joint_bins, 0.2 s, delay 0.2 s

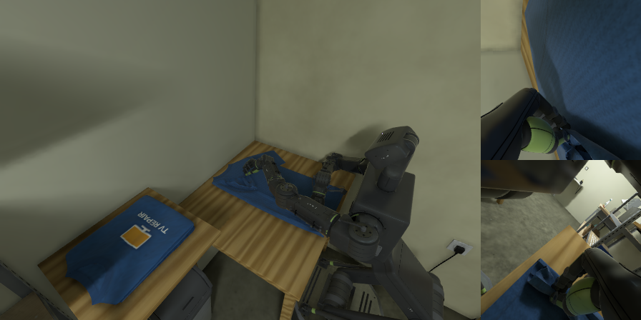R joints 53 35 -73 138 69 -59 -9, 221 35 826, 0 21 -98, -21 96 21, 0, tips 15 36 125, 21 50 126, 6 52 127, -13 47 121, -27 49 109. L joints 83 -13 -94 35 58 -44 -27, 691 -106 825, 60 37 -71, -33 92 20, 0, tips 14 -41 125, 21 -51 126, 3 -49 126, -12 -47 122, -28 -49 109. Torso joints 314. Base. Camera 106 793 1745, 46 -65 -60, -83 -56 -2

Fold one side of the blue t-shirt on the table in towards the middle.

130 129 129 129 130 126 128 0 126 100 138 130 152 134 127 143 131 127 144 129 126 142 129 127 127 129 126 128 130 128 1 126 157 138 130 103 136 127 108 132 127 114 130 126 114 129 128 128 128 128
